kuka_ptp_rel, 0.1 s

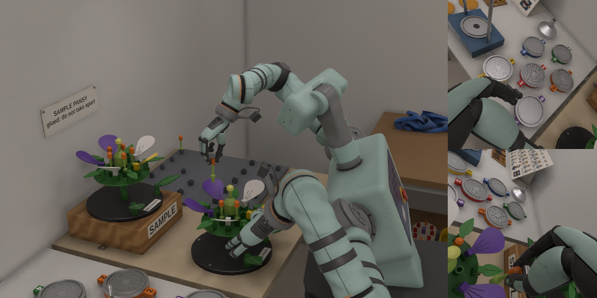R joints 139 63 -75 113 124 -82 68, 491 -13 1013, 1 -1 -100, 74 67 0, 3, tips 13 27 105, 14 49 106, 6 36 58. L joints 159 147 -77 134 -99 123 -108, 329 353 1038, 36 -80 -48, -52 -60 62, 81, tips 13 10 103, 18 -89 104, 3 -89 105. Torso joints 75. Base. Camera 119 1372 1680, 22 -89 -41, -97 -23 -3

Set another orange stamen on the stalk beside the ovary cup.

R: PTP_REL {A1 -1.23, A2 -1.76, A3 -0.03, A4 1.46, A5 -2.45, A6 2.24, A7 0.44}
R: GRIP(0.4)
L: PTP_REL {A1 0.02, A2 -0.06, A3 0.02, A4 0.01, A5 0.01, A6 0.00, A7 0.08}
